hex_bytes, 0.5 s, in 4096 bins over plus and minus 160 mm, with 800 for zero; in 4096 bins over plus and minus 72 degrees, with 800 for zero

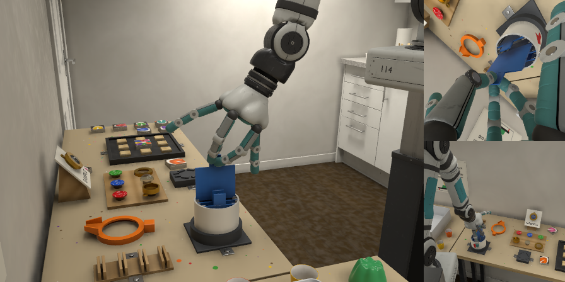R 5 270 729, -52 85 -10, 19 0 -98, 3, tips 0 -7 146, 104 -34 137, 7 9 147, -6 8 148, -97 -32 141. Base. Camera 437, 0 31 95, 100 1 0

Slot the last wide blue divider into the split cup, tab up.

8427FD869800800800FFF800800800800800800800800800800800800800800800800800800
